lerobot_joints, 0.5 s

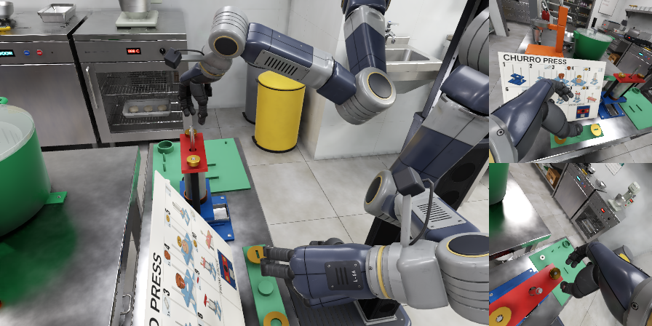R joints -66 62 63 85 -87 -88 52, 514 -103 292, 1 1 -100, 45 -89 0, 38, tips 14 20 125, 24 72 125, 7 73 126, -10 41 66, -21 39 60. L joints -1 15 61 106 49 -114 -15, 387 287 251, 7 -74 -67, -100 -9 0, 59, tips 15 -9 124, 23 -84 125, 6 -84 125, -10 -41 66, -21 -39 60. Torso joints 675. Base. Camera 532 580 643, -17 -79 -59, -98 18 4
{"right_j1.pos": -65.7, "right_j2.pos": 61.6, "right_j3.pos": 63.2, "right_j4.pos": 84.9, "right_j5.pos": -86.7, "right_j6.pos": -88.2, "right_j7.pos": 52.2, "right_grip.pos": 39, "right_thumb_x.pos": 14.5, "right_thumb_y.pos": 20.3, "right_thumb_z.pos": 124.7, "right_index_x.pos": 23.7, "right_index_y.pos": 72.4, "right_index_z.pos": 125.5, "right_middle_x.pos": 6.7, "right_middle_y.pos": 73.3, "right_middle_z.pos": 125.6, "right_ring_x.pos": -9.6, "right_ring_y.pos": 40.5, "right_ring_z.pos": 65.8, "right_little_x.pos": -21.4, "right_little_y.pos": 38.7, "right_little_z.pos": 59.7, "left_j1.pos": -0.5, "left_j2.pos": 15.2, "left_j3.pos": 61.2, "left_j4.pos": 106.4, "left_j5.pos": 49.2, "left_j6.pos": -114.0, "left_j7.pos": -15.3, "left_grip.pos": 62, "left_thumb_x.pos": 14.6, "left_thumb_y.pos": -9.3, "left_thumb_z.pos": 124.3, "left_index_x.pos": 23.3, "left_index_y.pos": -83.8, "left_index_z.pos": 125.1, "left_middle_x.pos": 6.2, "left_middle_y.pos": -83.7, "left_middle_z.pos": 125.3, "left_ring_x.pos": -9.9, "left_ring_y.pos": -40.6, "left_ring_z.pos": 65.6, "left_little_x.pos": -21.5, "left_little_y.pos": -38.6, "left_little_z.pos": 59.5, "t1.pos": 675.2, "forward.pos": 0.0, "left.pos": 0.0, "turn_left.pos": 0.0}

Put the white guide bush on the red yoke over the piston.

{"right_j1.pos": -80.2, "right_j2.pos": 47.0, "right_j3.pos": 76.8, "right_j4.pos": 114.9, "right_j5.pos": -63.5, "right_j6.pos": -81.3, "right_j7.pos": 21.1, "right_grip.pos": 40, "right_thumb_x.pos": 13.8, "right_thumb_y.pos": 19.5, "right_thumb_z.pos": 124.5, "right_index_x.pos": 23.6, "right_index_y.pos": 71.7, "right_index_z.pos": 125.3, "right_middle_x.pos": 6.7, "right_middle_y.pos": 73.3, "right_middle_z.pos": 125.5, "right_ring_x.pos": -9.7, "right_ring_y.pos": 40.4, "right_ring_z.pos": 65.3, "right_little_x.pos": -21.3, "right_little_y.pos": 38.6, "right_little_z.pos": 59.8, "left_j1.pos": -0.6, "left_j2.pos": 15.2, "left_j3.pos": 61.1, "left_j4.pos": 106.2, "left_j5.pos": 49.1, "left_j6.pos": -113.9, "left_j7.pos": -15.3, "left_grip.pos": 62, "left_thumb_x.pos": 14.7, "left_thumb_y.pos": -8.5, "left_thumb_z.pos": 124.3, "left_index_x.pos": 23.3, "left_index_y.pos": -83.9, "left_index_z.pos": 125.1, "left_middle_x.pos": 6.2, "left_middle_y.pos": -84.5, "left_middle_z.pos": 125.1, "left_ring_x.pos": -9.9, "left_ring_y.pos": -40.7, "left_ring_z.pos": 65.1, "left_little_x.pos": -21.3, "left_little_y.pos": -38.6, "left_little_z.pos": 59.6, "t1.pos": 675.7, "forward.pos": 0.1, "left.pos": 0.0, "turn_left.pos": 0.0}
